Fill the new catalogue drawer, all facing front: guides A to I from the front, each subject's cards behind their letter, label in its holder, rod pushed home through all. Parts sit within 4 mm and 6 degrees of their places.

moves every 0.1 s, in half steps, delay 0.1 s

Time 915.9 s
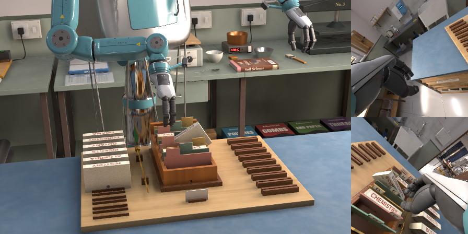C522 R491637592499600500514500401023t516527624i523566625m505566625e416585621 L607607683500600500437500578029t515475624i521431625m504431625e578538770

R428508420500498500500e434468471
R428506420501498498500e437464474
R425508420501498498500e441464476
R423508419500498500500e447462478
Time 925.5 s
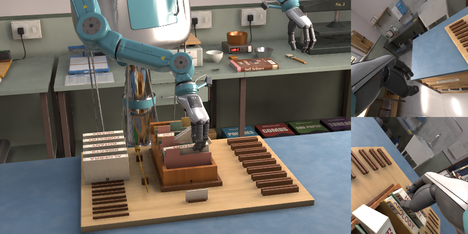C522 R513645568493600500533502406017t519529625i519563626m504560624e441576613 L607607683500600500437500578029t515475624i521431625m504431625e578538770

R454454496500504500500t499495500i500505500m500506501
R412478495500506497500t498496500i501504500
R390498494500506497500t497498500
R388504494502508497500i501501499
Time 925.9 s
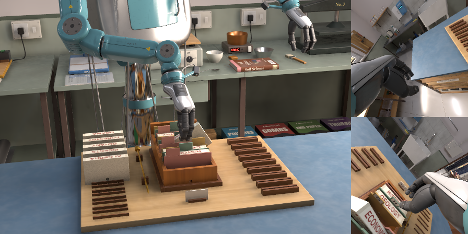C522 R501637567495600499531501405025t518526625i520567626m504566625e428575609 L607607683500600500437500578029t515475624i521431625m504431625e578538770

R389508496502508497500i501500499e395488497
R389508496501508498500e397480499
R388508497501506498500t499501499e402474502
R389506496500506497500
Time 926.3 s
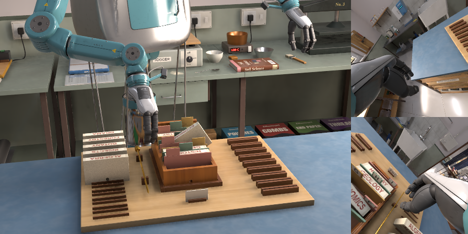C522 R480638566497600500526501403025t516526625i521567625m504566625e405574609 L607607683500600500437500578029t515475624i521431625m504431625e578538770

R388506494500508497500
R389508496501508498500
R391510497501508498500
R396516496500508497500
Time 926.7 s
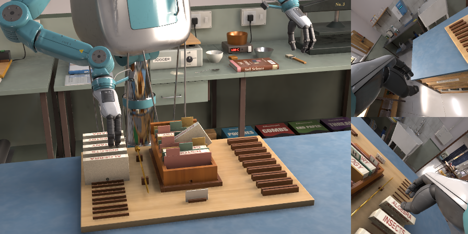C522 R453640565499600500520500402024t515527624i521567625m504566625e386566611 L607607683500600500437500578029t515475624i521431625m504431625e578538770

R426540496
R461564499
R487564501e517528510
R497548500
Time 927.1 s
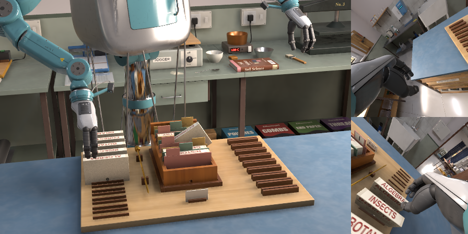C522 R440650565500600500518500402024t515527624i521567625m504566625e377563614 L607607683500600500437500578029t515475624i521431625m504431625e578538770

R500526500
hold
hold
hold
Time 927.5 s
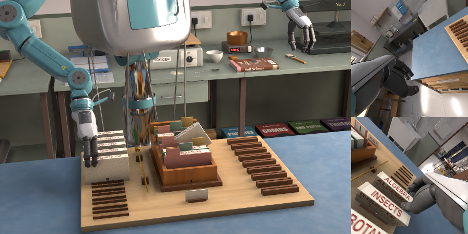C522 R440654565500600500518500402024t515527624i521567625m504566625e380566615 L607607683500600500437500578029t515475624i521431625m504431625e578538770

Rt500502500i500498500m501498500
Rt500504500i500496500m501496500
Ri500496500
Rt500503500i500496500m500496500
Rt500499500i500495500m500501500
Rt500506499i500496499m500499500
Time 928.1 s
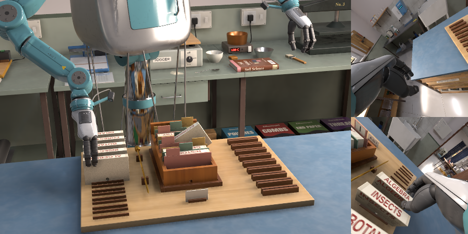C522 R440654565500600500518500402018t515530624i521563625m505563625e380566615 L607607683500600500437500578029t515475624i521431625m504431625e578538770

Rt502520493i499488495m500494497
Rt504534485i499481491m500489495
Rt504535483i499478490m500488495
Ri499477490
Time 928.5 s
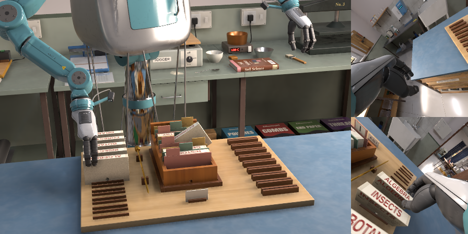C522 R440654565500600500518500402014t515533623i521561625m504562624e380566615 L607607683500600500437500578029t515475624i521431625m504431625e578538770

hold
Rt504533484m501488495
hold
Rt507533485i502476490
hold
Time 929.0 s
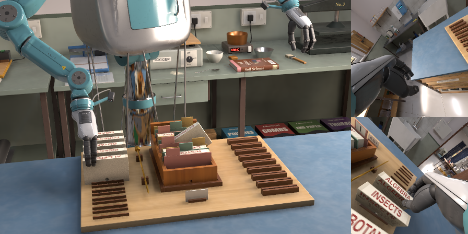C522 R440654565500600500518500402013t515533623i518562625m505562625e380566615 L607607683500600500437500578029t515475624i521431625m504431625e578538770

Rt508533485
Rt508533484
hold
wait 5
R501470498
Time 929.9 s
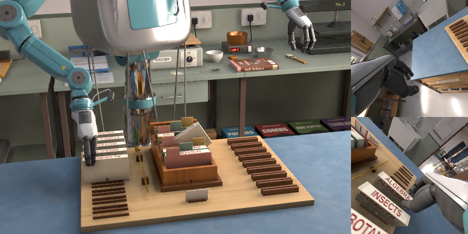C522 R440654565500600500518500402013t516533624i516561625m505561625e380566615 L607607683500600500437500578029t515475624i521431625m504431625e578538770

R503438500
R507410500
R515398503
R532396511t501533484
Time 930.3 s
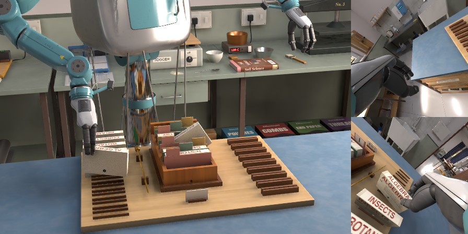C522 R441643565500600499518499402012t521533624i516561625m505559624e376560613 L607607683500600500437500578029t515475624i521431625m504431625e578538770

R549404521501500498500t497533484
R562430543502500497500t494533484m501492497e515502486
R570458564504500495500t493533484e528526496
R572482578504500495500e538548506
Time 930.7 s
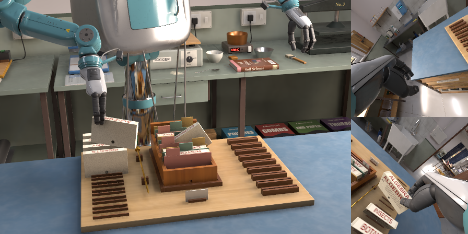C522 R448625568501600500518499402011t521534623i516561625m504559624e376555609 L607607683500600500437500578029t515475624i521431625m504431625e578538770

R573492583502500494500m500490495e545558513
R573496586503500492500e550562517
R572496585503500492500e557560520
R573496583502500494500e562560523
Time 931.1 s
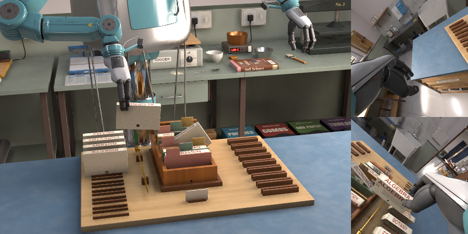C522 R465621587505600502518501402013t515533623i516562625m504562625e385566611 L607607683500600500437500578029t515475624i521431625m504431625e578538770

R573496583502500494500e569558528
R570498584503500492500e569554531
R565502577505500494500e565546533
R549514556e549532528
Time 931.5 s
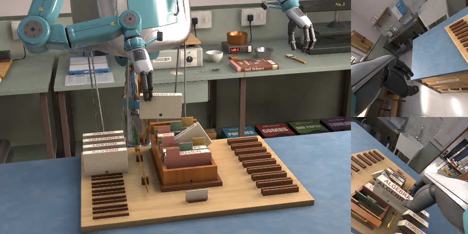C522 R479621603509600503517502402013t514533623i516562625m504562625e399579617 L607607683500600500437500578029t515475624i521431625m504431625e578538770

R528526533501500498500e525518521
R511522513500500497500
hold
hold
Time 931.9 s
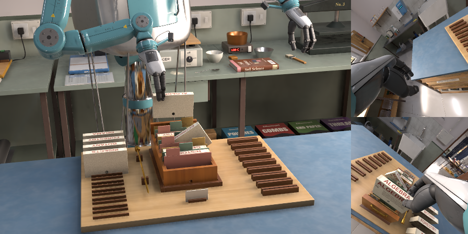C522 R488625613512599505517502402013t514533623i516562625m504562625e406583622 L607607683500600500437500578029t515475624i521431625m504431625e578538770

R500500500
hold
hold
R499502502492498487500
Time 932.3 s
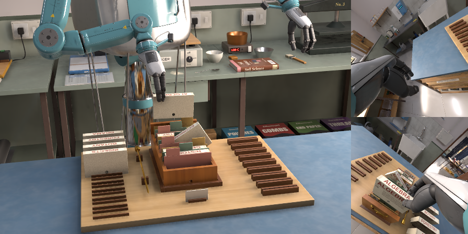C522 R488625613512599505517502402013t514533623i516562625m504562625e405583622 L607607683500600500437500578029t515475624i521431625m504431625e578538770

R496502505488496476500
R496502505490496480500
hold
R500508500
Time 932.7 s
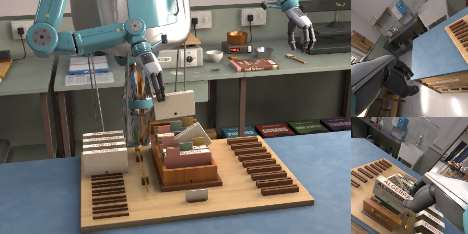C522 R488625613523597499519494402013t514533623i516562625m504562625e400583623 L607607683500600500437500578029t515475624i521431625m504431625e578538770

R500516500
R500522500
R500526500
R500530500
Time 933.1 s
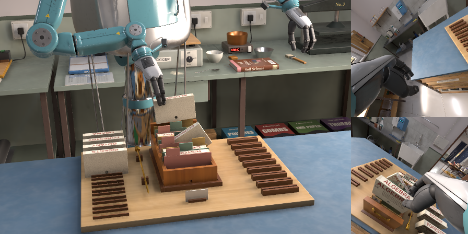C522 R488629613524597498519494402013t514533623i516562625m504562625e399583624 L607607683500600500437500578029t515475624i521431625m504431625e578538770

R500532500
R500530500
R499526502
R499518502e502500497
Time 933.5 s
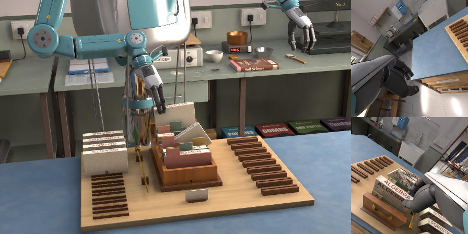C522 R488636613524597498519494402013t513533623i516562625m504562625e399584626 L607607683500600500437500578029t515475624i521431625m504431625e578538770

R500510500
hold
hold
hold
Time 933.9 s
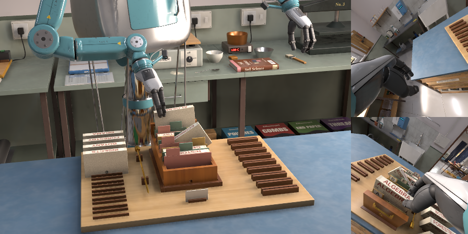C522 R488638613524597499519494402013t513533623i516562625m504562625e400584625 L607607682500600500437500578029t515475624i521431625m504431625e578538770

R497506500501500498500
R496512499502500497500
R494514498502502497500
R494514498
R496516499
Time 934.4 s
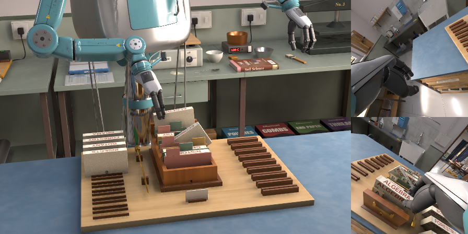C522 R487640613525597500519495402013t513533623i516562625m504562625e399584626 L607607683500600500437500578029t515475624i521431625m504431625e578538770

R498516499
R504512501499500504500
R508508503498500509500
R509510502498500509500
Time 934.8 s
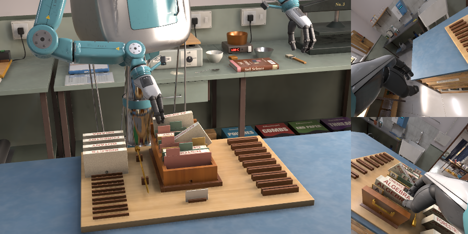C522 R487643613524597499519495402013t513533623i516562625m504562625e399585627 L607607683500600500437500578029t515475624i521431625m504431625e578538770

R506516502498500506500
R504514501499500504500
R502506501
hold
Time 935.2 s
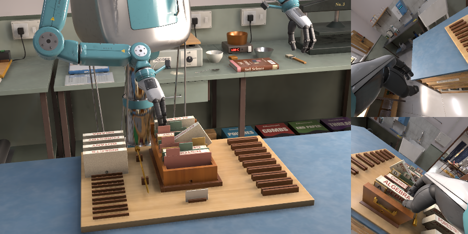C522 R488646613519598498519495402013t513533623i516562625m504562625e403586628 L607607683500600500437500578029t515475624i521431625m504431625e578538770

hold
R500500500t503517494i502487496m500494498
Rt499500500i500499500m500499500
R499494502t500499500i500501500m500501500
R498484503t499499500i500501500m500502500
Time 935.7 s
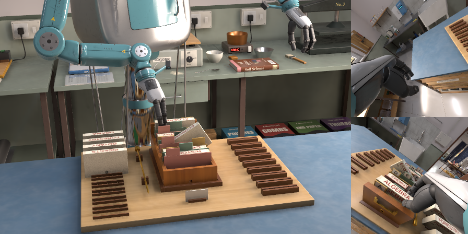C522 R488646613519598498519495402014t514533624i516562625m504562625e403586628 L607607683500600500437500578029t515475624i521431625m504431625e578538770

R496466499t500499499i500502499m500502499
R491452488500500503500t500498500i500503500m500503500
R466462465501500506500t501496500i501503500e472474470
R441484445501502508500i503502501e452462460
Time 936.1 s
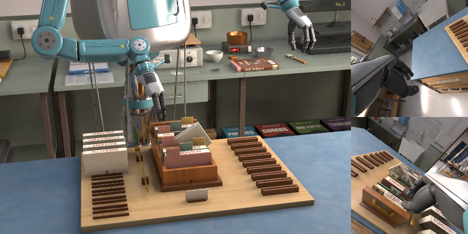C522 R487640613518598499519495402019t514530623i516565625m504565625e401585626 L607607683500600500437500578029t515475624i521431625m504431625e578538770

R427498434500502510500e444456461
R424504432500500510500t501499501i503501500e445454467
R423508433500500510500i502500500e447450471
R424508434501502508500i502500500
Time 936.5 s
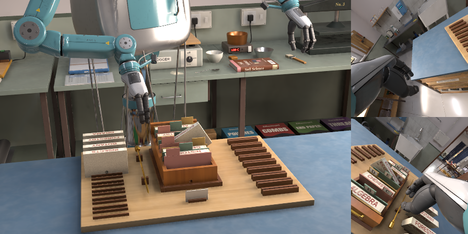C522 R473638600512599499519497402024t515527624i519567626m504566625e391576619 L607607682500600500437500578029t515475624i521431625m504431625e578538770

R425508433503502510500
R424508432502500511500
R424514434500500510500
R431524442500502510500
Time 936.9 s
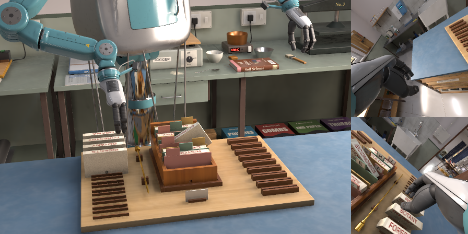C522 R457640586505600500518499402024t515527625i521567626m504566625e381566614 L607607683500600500437500578029t515475624i521431625m504431625e578538770

R457544461
R481560481
R495558496e517524507
R499542502
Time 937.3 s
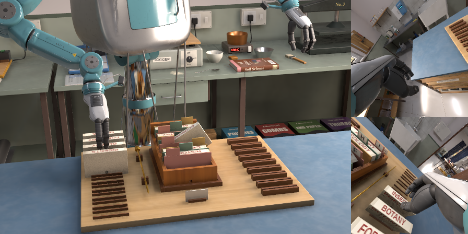C522 R447649577500600500517500402024t515527625i521567626m504566625e379564614 L607607683500600500437500578029t515475624i521431625m504431625e578538770

R500522500
hold
hold
hold
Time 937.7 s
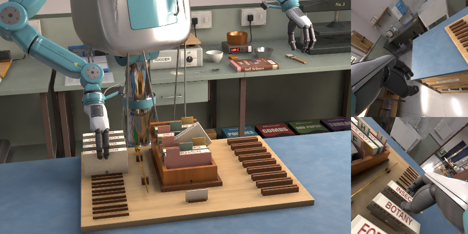C522 R446654577500600500517500402024t515527625i521567626m504566625e381567615 L607607683500600500437500578029t515475624i521431625m504431625e578538770

Rt500506500i500494500m500495500
hold
Ri500494500m500495500
Rt500501500i500498500m501500500
Rt501515495i500490496m501496498
Rt503529488i499481492m501491496
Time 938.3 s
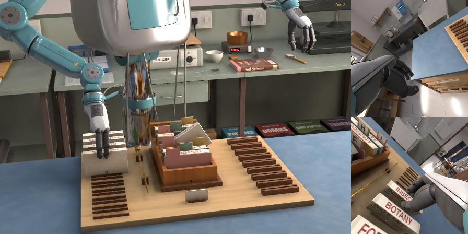C522 R446654577500600500517500402017t515530625i521562626m504563626e381567615 L607607683500600500437500578029t515475624i521431625m504431625e578538770

Rt505538481i499475488m500487494
Rt505536482
hold
R500500500i504475489
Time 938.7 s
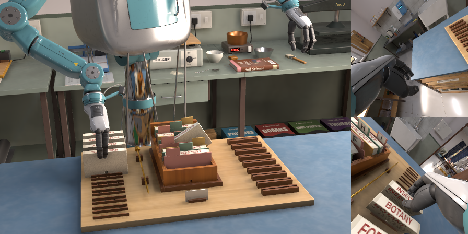C522 R446654577500600500517500402013t515533624i516561625m504562625e381567615 L607607683500600500437500578029t515475624i521431625m504431625e578538770

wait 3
Rt506535483
hold
hold
Rt505535483
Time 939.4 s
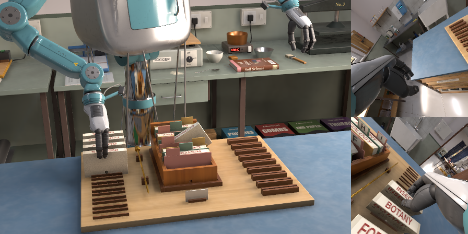C522 R446654577500600500517500402013t516533624i518561625m504562625e381567615 L607607683500600500437500578029t515475624i521431625m504431625e578538770

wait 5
R500472500
R503442500
R506418499
R512404501
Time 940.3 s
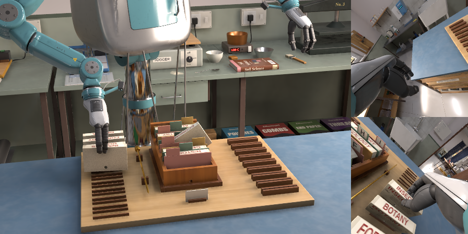C522 R446651577500600500517500402013t517533624i518562625m504561625e379564613 L607607682500600500437500578029t515475624i521431625m504431625e578538770

R526400502
R543408502
R565428493e535506476
R583450482502500497500
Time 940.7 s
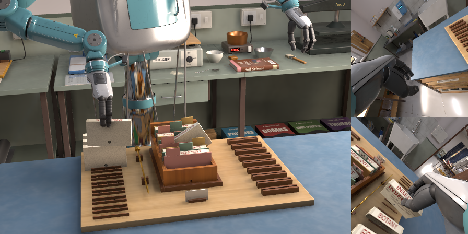C522 R452629577501600500517500401013t518533624i518561625m504560624e377557609 L607607683500600500437500578029t515475624i521431625m504431625e578538770

R594472470
R598488465502500497500
R598494465502500497500
R598494465502500497500
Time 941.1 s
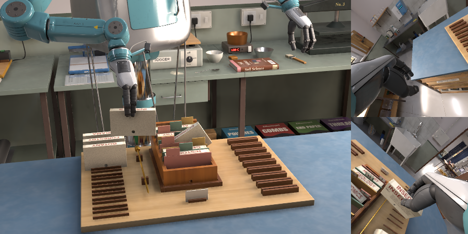C522 R471622572502600502517501401013t518533624i518561625m504560624e392565605 L607607683500600500437500578029t515475624i521431625m504431625e578538770

R598494465502500494500
R598494465e593508489
R596496464501500496500e593500489
R589502466501500496500e588498495
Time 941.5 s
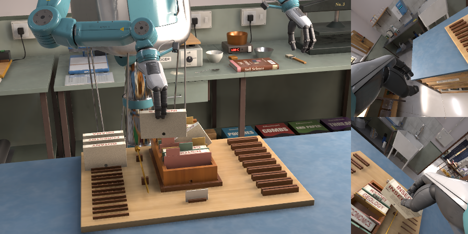C522 R492621565505600504517503402013t518533624i518561625m504560624e413569603 L607607683500600500437500578029t515475624i521431625m504431625e578538770

R561516478e562500503
R534524488500500497500
R511520495
R501508498
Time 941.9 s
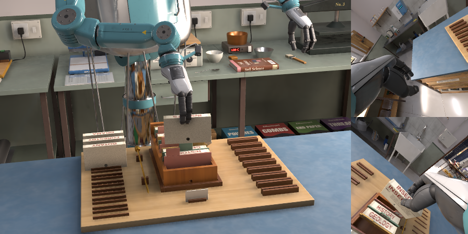C522 R506623560507600505517504402013t518533624i518561625m504560624e427569603 L607607682500600500437500578029t515475624i521431625m504431625e578538770

hold
R500500500498500499500
hold
hold
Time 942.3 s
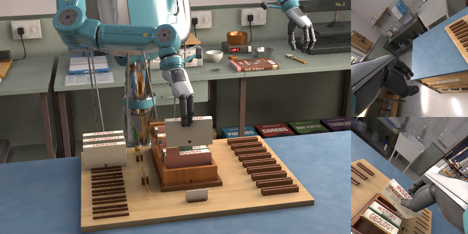C522 R506624559507600504517503402013t518533624i518561625m504560624e428569603 L607607683500600500437500578029t515475624i521431625m504431625e578538770

R497498500498492499500
R497498500495484496500
R497498500496480495500
R497496500496482495500
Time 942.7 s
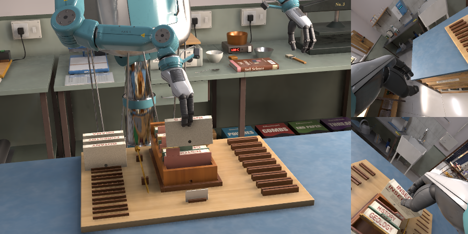C522 R506624559508600503523501403013t518533624i518561625m504560624e425569603 L607607683500600500437500578029t515475624i521431625m504431625e578538770

R498496499498488496500
R500502500
R500512500
R500522500
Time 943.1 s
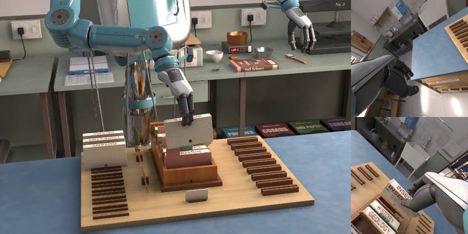C522 R506624559511599502532499405013t518533624i518561625m504560624e422569602 L607607683500600500437500578029t515475624i521431625m504431625e578538770

R500530500
R500530500
R500530500
R500530500
